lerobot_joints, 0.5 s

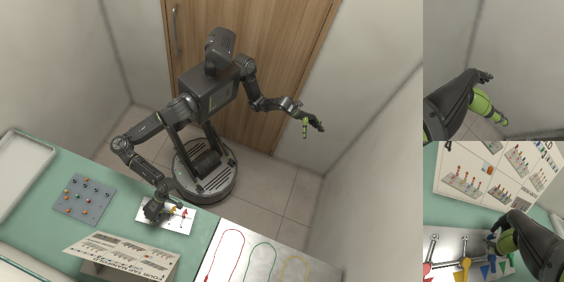R joints -44 68 40 115 37 -93 92, 295 -590 61, -1 1 -100, 10 -99 -1, 12, tips 15 28 124, 16 65 125, 7 45 64, -10 42 57, -22 41 52. L joints 15 13 -3 130 -13 -87 98, 523 278 183, 82 -30 -50, -29 -95 9, 96, tips 15 12 123, 21 -106 124, 4 -106 125, -13 -107 122, -28 -104 102. Torso joints 469. Base. Camera 757 -723 1542, -35 36 -86, 68 74 3
{"right_j1.pos": -44.1, "right_j2.pos": 68.0, "right_j3.pos": 40.2, "right_j4.pos": 114.6, "right_j5.pos": 37.1, "right_j6.pos": -93.3, "right_j7.pos": 92.3, "right_grip.pos": 13, "right_thumb_x.pos": 15.4, "right_thumb_y.pos": 27.6, "right_thumb_z.pos": 124.2, "right_index_x.pos": 16.3, "right_index_y.pos": 64.9, "right_index_z.pos": 125.1, "right_middle_x.pos": 6.7, "right_middle_y.pos": 44.7, "right_middle_z.pos": 64.1, "right_ring_x.pos": -10.0, "right_ring_y.pos": 42.1, "right_ring_z.pos": 56.8, "right_little_x.pos": -22.3, "right_little_y.pos": 41.4, "right_little_z.pos": 52.1, "left_j1.pos": 15.1, "left_j2.pos": 12.6, "left_j3.pos": -2.7, "left_j4.pos": 130.4, "left_j5.pos": -12.7, "left_j6.pos": -86.9, "left_j7.pos": 97.8, "left_grip.pos": 100, "left_thumb_x.pos": 15.0, "left_thumb_y.pos": 12.0, "left_thumb_z.pos": 123.1, "left_index_x.pos": 21.1, "left_index_y.pos": -105.7, "left_index_z.pos": 124.2, "left_middle_x.pos": 4.0, "left_middle_y.pos": -106.2, "left_middle_z.pos": 125.3, "left_ring_x.pos": -12.6, "left_ring_y.pos": -106.9, "left_ring_z.pos": 121.5, "left_little_x.pos": -28.2, "left_little_y.pos": -104.4, "left_little_z.pos": 102.2, "t1.pos": 469.2, "forward.pos": 0.0, "left.pos": 0.0, "turn_left.pos": 0.0}

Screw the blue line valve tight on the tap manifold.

{"right_j1.pos": -58.6, "right_j2.pos": 56.4, "right_j3.pos": 58.6, "right_j4.pos": 111.2, "right_j5.pos": 58.4, "right_j6.pos": -58.1, "right_j7.pos": 25.3, "right_grip.pos": 14, "right_thumb_x.pos": 15.4, "right_thumb_y.pos": 26.2, "right_thumb_z.pos": 123.8, "right_index_x.pos": 16.0, "right_index_y.pos": 67.4, "right_index_z.pos": 125.5, "right_middle_x.pos": 6.6, "right_middle_y.pos": 42.6, "right_middle_z.pos": 73.4, "right_ring_x.pos": -10.0, "right_ring_y.pos": 39.0, "right_ring_z.pos": 63.7, "right_little_x.pos": -21.7, "right_little_y.pos": 39.6, "right_little_z.pos": 59.3, "left_j1.pos": 15.0, "left_j2.pos": 12.6, "left_j3.pos": -2.7, "left_j4.pos": 130.3, "left_j5.pos": -12.7, "left_j6.pos": -86.8, "left_j7.pos": 97.9, "left_grip.pos": 100, "left_thumb_x.pos": 15.0, "left_thumb_y.pos": 11.9, "left_thumb_z.pos": 123.1, "left_index_x.pos": 21.1, "left_index_y.pos": -105.6, "left_index_z.pos": 124.2, "left_middle_x.pos": 4.0, "left_middle_y.pos": -106.2, "left_middle_z.pos": 125.3, "left_ring_x.pos": -12.6, "left_ring_y.pos": -106.9, "left_ring_z.pos": 121.5, "left_little_x.pos": -28.2, "left_little_y.pos": -104.4, "left_little_z.pos": 102.2, "t1.pos": 470.0, "forward.pos": 0.0, "left.pos": 0.0, "turn_left.pos": 0.0}
